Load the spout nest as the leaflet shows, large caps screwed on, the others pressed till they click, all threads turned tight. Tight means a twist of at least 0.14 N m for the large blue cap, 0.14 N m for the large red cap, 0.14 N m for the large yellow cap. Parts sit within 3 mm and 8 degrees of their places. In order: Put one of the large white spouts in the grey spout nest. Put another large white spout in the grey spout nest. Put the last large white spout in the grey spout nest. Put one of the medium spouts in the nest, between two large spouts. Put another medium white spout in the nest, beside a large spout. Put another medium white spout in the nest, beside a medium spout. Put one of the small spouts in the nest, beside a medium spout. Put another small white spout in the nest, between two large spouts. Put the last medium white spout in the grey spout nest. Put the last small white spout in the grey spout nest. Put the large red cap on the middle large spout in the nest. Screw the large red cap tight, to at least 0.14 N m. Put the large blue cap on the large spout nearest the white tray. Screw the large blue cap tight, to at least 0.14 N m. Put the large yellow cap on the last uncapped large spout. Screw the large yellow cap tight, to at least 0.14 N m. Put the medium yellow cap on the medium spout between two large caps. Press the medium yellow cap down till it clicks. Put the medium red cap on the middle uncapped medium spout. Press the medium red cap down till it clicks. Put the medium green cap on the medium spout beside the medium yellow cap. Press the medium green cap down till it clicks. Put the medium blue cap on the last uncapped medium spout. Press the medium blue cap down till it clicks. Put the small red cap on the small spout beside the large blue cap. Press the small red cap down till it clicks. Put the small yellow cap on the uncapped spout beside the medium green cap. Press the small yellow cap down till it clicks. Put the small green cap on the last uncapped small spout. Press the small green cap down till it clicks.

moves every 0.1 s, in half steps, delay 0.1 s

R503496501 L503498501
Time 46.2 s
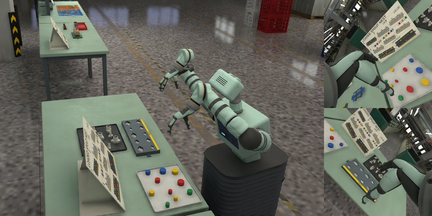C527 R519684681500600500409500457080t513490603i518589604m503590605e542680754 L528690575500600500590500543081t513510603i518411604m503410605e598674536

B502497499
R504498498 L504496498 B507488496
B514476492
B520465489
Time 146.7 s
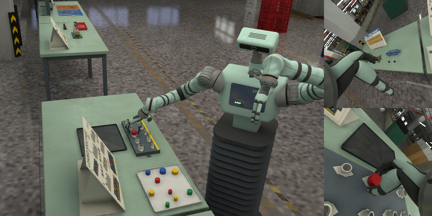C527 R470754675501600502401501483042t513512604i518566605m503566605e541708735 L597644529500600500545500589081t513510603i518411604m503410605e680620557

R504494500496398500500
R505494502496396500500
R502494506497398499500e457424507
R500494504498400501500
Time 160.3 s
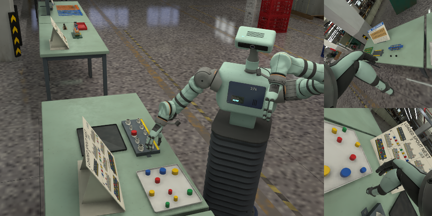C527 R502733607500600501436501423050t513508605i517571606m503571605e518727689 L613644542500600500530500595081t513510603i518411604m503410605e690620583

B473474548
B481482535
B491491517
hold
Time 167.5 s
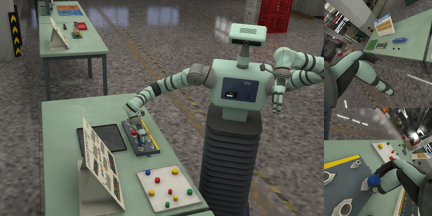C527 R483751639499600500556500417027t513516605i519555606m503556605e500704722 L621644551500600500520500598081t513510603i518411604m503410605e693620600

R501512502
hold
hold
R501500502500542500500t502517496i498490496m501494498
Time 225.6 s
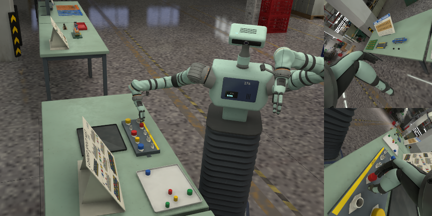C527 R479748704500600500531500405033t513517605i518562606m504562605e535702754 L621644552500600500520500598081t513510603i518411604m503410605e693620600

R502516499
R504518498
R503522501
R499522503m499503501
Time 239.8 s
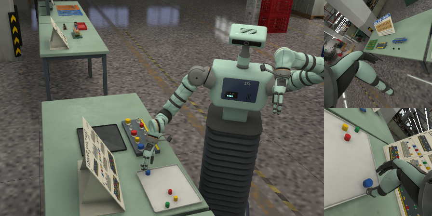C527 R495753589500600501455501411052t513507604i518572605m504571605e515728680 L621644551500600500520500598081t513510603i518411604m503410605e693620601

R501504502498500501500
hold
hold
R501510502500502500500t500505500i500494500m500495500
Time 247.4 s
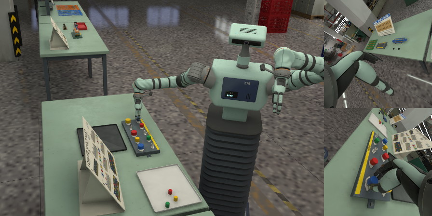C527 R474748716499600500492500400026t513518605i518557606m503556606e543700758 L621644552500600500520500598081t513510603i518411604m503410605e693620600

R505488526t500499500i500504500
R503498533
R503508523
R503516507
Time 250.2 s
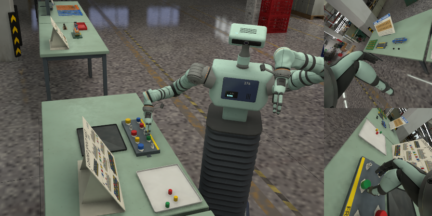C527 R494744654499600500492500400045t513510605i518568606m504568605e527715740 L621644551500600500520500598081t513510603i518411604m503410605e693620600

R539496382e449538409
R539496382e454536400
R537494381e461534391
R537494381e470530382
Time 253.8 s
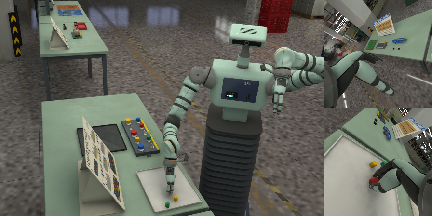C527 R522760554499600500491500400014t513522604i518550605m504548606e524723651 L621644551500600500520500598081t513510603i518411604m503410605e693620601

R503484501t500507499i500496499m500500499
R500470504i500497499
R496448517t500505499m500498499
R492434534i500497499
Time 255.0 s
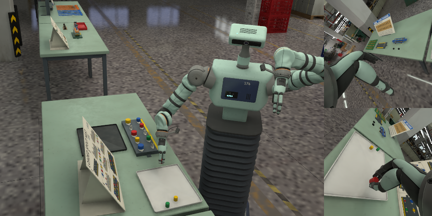C527 R511745596499600499491499400013t513523605i518549606m504548605e514728685 L621644551500600500520500598081t513510603i518411604m503410605e693620600

R472500614e499484611
R470498615e505480611
R470498615e515476609
R471500612e524470605
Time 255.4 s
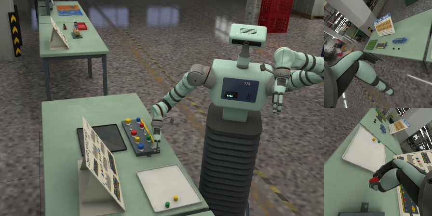C527 R503745625499600499491499400013t513523605i518549606m504548605e516724717 L621644551500600500520500598081t513510603i518411604m503410605e693620600

R473502600e532470591
R477506585e533476573
R486508560e525484548
R492510534e517492525
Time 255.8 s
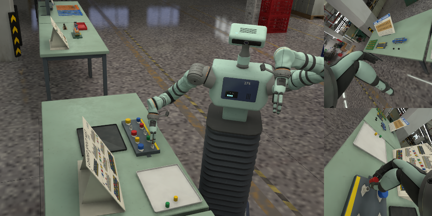C527 R499747643500600499491499400013t513523605i518549606m504548605e523719733 L621644552500600500520500598081t513510603i518411604m503410605e693620600

R495504515e508498510
hold
hold
Rt499506499m500498500
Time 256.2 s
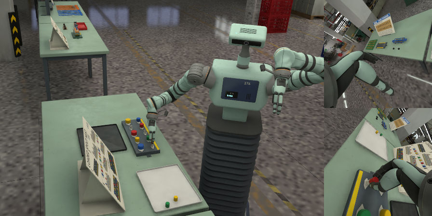C527 R498748644500600500491500400013t513523605i518549606m504548605e524719734 L621644551500600500520500598081t513510603i518411604m503410605e693620600

R503498503
R504504500
R506510498
R506514498
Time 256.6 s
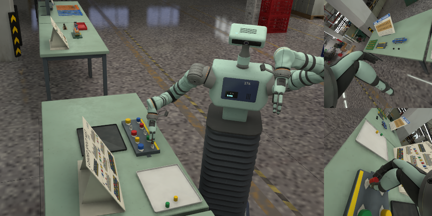C527 R499749644500600500491500400013t512523605i518549606m504549606e525719734 L621644551500600500520500598081t513510603i518411604m503410605e693620600

R502516499
R500514500
R503512501
R503506503
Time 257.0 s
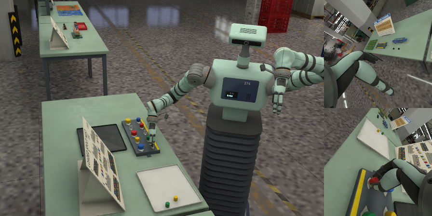C527 R499753644500600500491500400013t512523605i518549606m504549606e527721733 L621644551500600500520500598081t513510603i518411604m503410605e693620600

hold
R501498502
hold
Rt501506499m500498499
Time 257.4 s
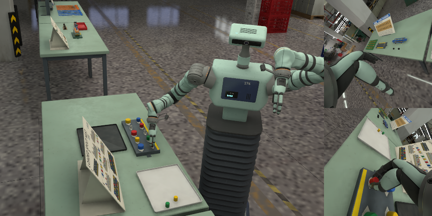C527 R499753644499600500491500400013t512523605i518549606m504548606e527721733 L621644551500600500520500598081t513510603i518411604m503410605e693620600

hold
Rt501505499
Rt500502500i500499500m500499500
R501498502500498500500t499500500i500501500m500501500
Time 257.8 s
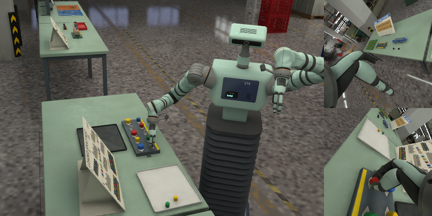C527 R499753644499600500491500400013t512523605i518549606m504548606e527721733 L621644551500600500520500598081t513510603i518411604m503410605e693620600

Rt500499500i500501500m500502500
R501496502t500498500i500502500m500502500
R503480501500502500500t500497500i500502500m500503500
R503464501t500496500i500505500m500505500
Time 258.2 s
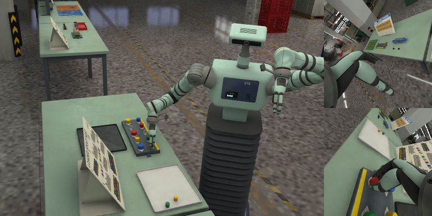C527 R499752644499600500491500400017t512521605i518551606m504551606e526720734 L621644551500600500520500598081t513510603i518411604m503410605e693620600

R502464506i500508500m500508500
R501474513t501500500i500506500e495490509
R503486523e511494515
R504496531
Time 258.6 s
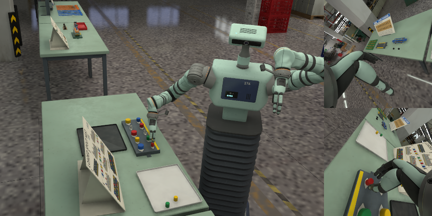C527 R499747647499600500491500400026t512519605i518558606m503558606e525718736 L621644551500600500520500598081t513510603i518411604m503410605e693620600

R505506522t500501499
R504514509
R503518501
R502518499
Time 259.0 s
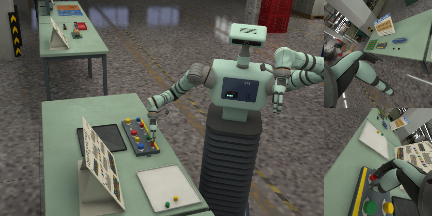C527 R499749649500600500491500400026t513520604i518558606m503559606e528717738 L621644552500600500520500598081t513510603i518411604m503410605e693620600

R501516502
R499522503m500501500
R497522503i500502500m500502501
Ri500504500
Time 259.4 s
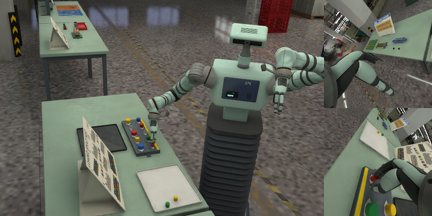C527 R500751649499600498491498400023t512520604i517555604m504556604e530719738 L622644552500600500520500598081t513510603i518411604m503410605e693620600

Ri500505501m500504502
Ri501505502m500505503
Ri501506502
R497520503504500498500m500506503
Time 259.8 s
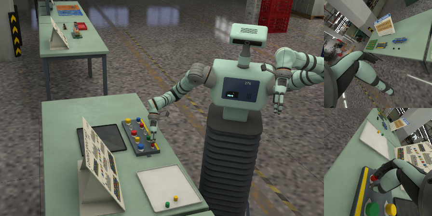C527 R500751649499600498491498400023t513520604i518555604m504556603e530719738 L622644552500600500520500598081t513510603i518411604m503410605e693620600

Rt500499500i501509502m499508503
R497510503t500493500i501516502m499515503
R496498502t500491500i501520501m499520503
R501482482i501520500m500520502e478500483
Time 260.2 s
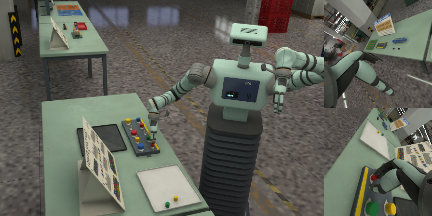C527 R500750649499600499491499400037t512515604i518565606m503565605e529718738 L622644552500600500520500598081t513510603i518411604m503410605e693620600

R510466452i500513500m500515501e459506463
R522464423i499497500m501500500e445512436
R533476402i499492500m500492499e448522411
R535488392i500492500m500491499e456528395
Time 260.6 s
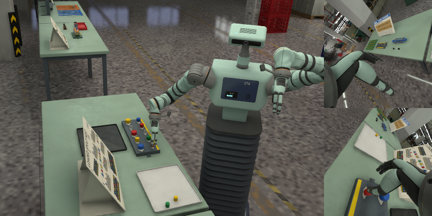C527 R503745633500600500491500400049t512511604i518572605m503574606e519721724 L621644551500600500520500598081t513510603i518411604m503410605e693620600

R536492389i500496500m500494499e468528388
R535496388e481526382
R534496386e492522382
R535496388e502516380
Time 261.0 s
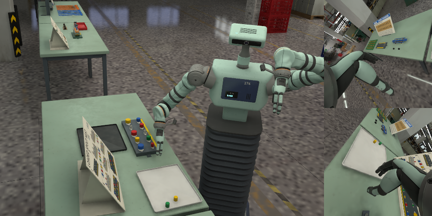C527 R510745607500600501491501400045t512511604i518568605m503568605e513727699 L621644551500600500520500598081t513510603i518411604m503410605e693620600

R535496388e510510383
R537496387e517504385
R537496387e524496388
R537496387
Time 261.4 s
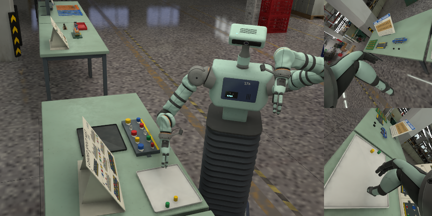C527 R517744582500600501491501400045t512511604i518568605m503568605e516727673 L621644551500600500520500598081t513510603i518411604m503410605e693620600

R536496389
R536500389
R536504389
R533516402
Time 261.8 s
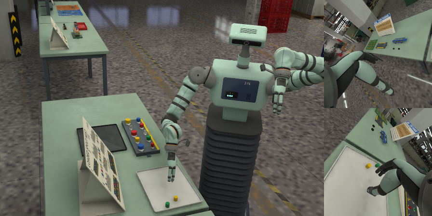C527 R525745556500600501491501400045t512511604i518568605m503568605e522721650 L621644551500600500520500598081t513510603i518411604m503410605e693620601

R526530417
R518534445
R510532476
R503522497
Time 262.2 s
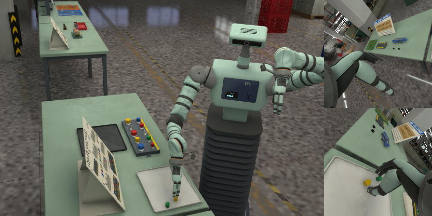C527 R528752543499600501491501400045t512511604i518568605m503568605e528716639 L621644551500600500520500598081t513510603i518411604m503410605e694620601

hold
hold
hold
R501500502
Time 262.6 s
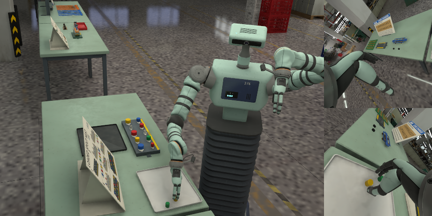C527 R528754543500600500491500400045t512511604i518568605m503568605e528717639 L621644551500600500520500598081t513510603i518411604m503410605e694620601

R501512502t500504500i500495500m500495500
R500522504
R500524504t500504500i500495500m500495500
R500522504t500504500i500495500m500495500
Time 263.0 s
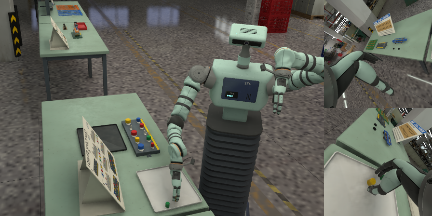C527 R528758543500600500491500400037t513514604i518564605m503563605e528717640 L621644551500600500520500598081t513510603i518411604m503410605e694620601

Rt500504500i500495500m500495500
R501500502i500495500m500495500
Rt500504500i500495500m500495500
Ri500495500m500495500
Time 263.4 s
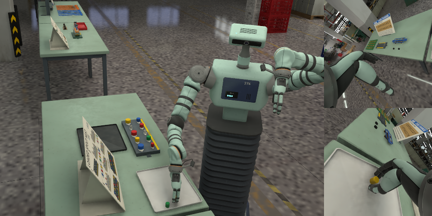C527 R528760543500600500491500400027t513518604i518558605m503558605e529718640 L621644551500600500520500598081t513510603i518411604m503410605e694620601

Rt500504500i500495500m500495500
Rt500504500i500495500m500495500
Rt500504500i500494500m500495500
Rt500504500i500494500m500495500
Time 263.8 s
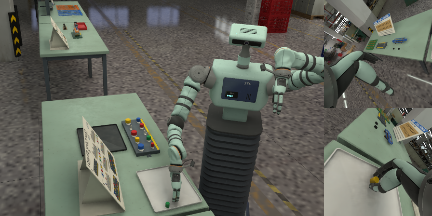C527 R528760543500600500491500400016t513522604i518552606m503551605e529718640 L621644551500600500520500598081t513510603i518411604m503410605e694620601

Rt500504500i500494500m500495500
Rt499500500i500498500m500499500
Rt500505499i500497498
R502494504t501506498i500497498m500500499
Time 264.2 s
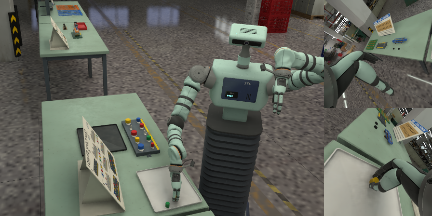C527 R528760543500600500491500400014t512522605i518549606m503549606e529718640 L621644551500600500520500598081t513510603i518411604m503410605e694620601

R501482502t501508498i500495498m500497499
R498468505
R494446522
R488432544
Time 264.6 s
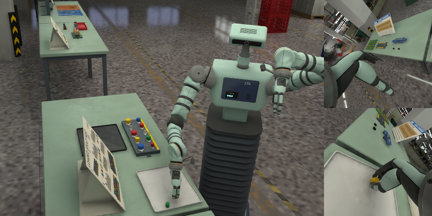C527 R528753545500600500491500400012t513524604i518548605m503549606e527718642 L621644551500600500520500598081t513510603i518411604m503410605e694620601

R476444577
R468468605
R463486619
R462494622
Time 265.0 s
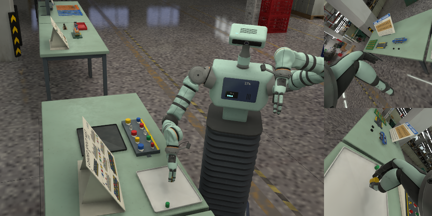C527 R521745566499600499491499400012t513524604i518548605m503549606e519725659 L621644551500600500520500598081t513510603i518411604m503410605e694620601

R462498620
R462500620
R463500619e479506611
R463498619e485498615
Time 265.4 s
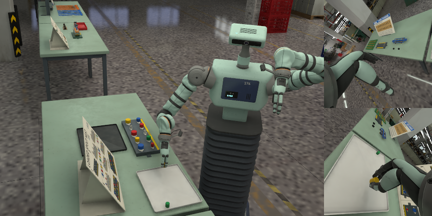C527 R513745592499600499491499400012t513524604i518548605m503549606e514728684 L621644551500600500520500598081t513510603i518411604m503410605e693620600

R464498621e489488618
R464498621e496482621
R464500621e506476619
R462500620e516470617
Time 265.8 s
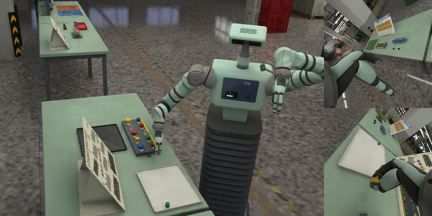C527 R505745619499600499491499400012t513524604i518548605m503549606e514724711 L621644551500600500520500598081t513510603i518411604m503410605e693620600

R462498620e526464615
R464498621e537462608
R464498621502500499500e544460601
R464498621e549458590
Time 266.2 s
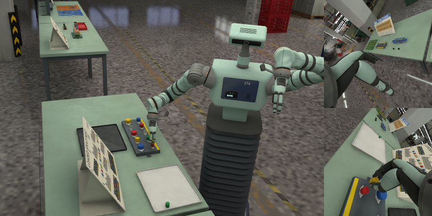C527 R497745645500600499491499400012t513524604i518548605m503549606e522716736 L621644551500600500520500598081t513510603i518411604m503410605e693620600

R462500620e551456580
R463500618e553458569
R466502610e548464553
R471504597e540472539
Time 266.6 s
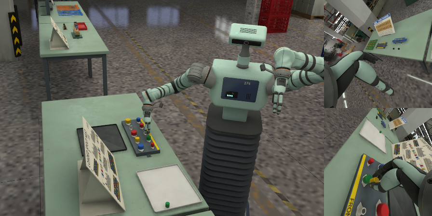C527 R489746671500600499492499400012t513524604i518548605m503549606e534707751 L621644551500600500520500598081t513510603i518411604m503410605e693620600

R480508567
R489510537
R494504518
hold
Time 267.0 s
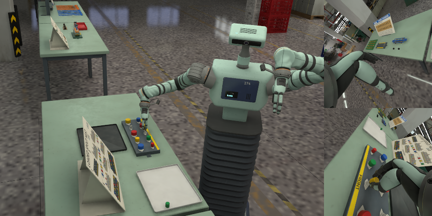C527 R486748681500600499491499400012t513524604i518548605m503549606e538705754 L621644552500600500520500598081t513510603i518411604m503410605e693620600

hold
R503498501t501506499i499496499m500496498
hold
R506502498
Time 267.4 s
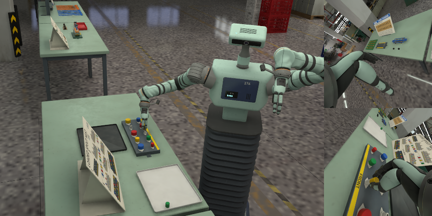C527 R486748681500600500491500400012t513523604i518548606m503548605e538705754 L621644551500600500520500598081t513510603i518411604m503410605e693620600

R507508495
R505514496
R502516499
R501516502
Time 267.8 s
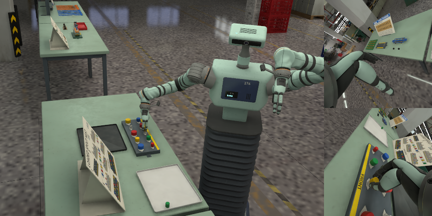C527 R487751680500600500491500400012t513523605i518548606m503548605e539707753 L621644551500600500520500598081t513510603i518411604m503410605e693620600

R503512501
R503504501
hold
R501498502t499507499m501498499
hold
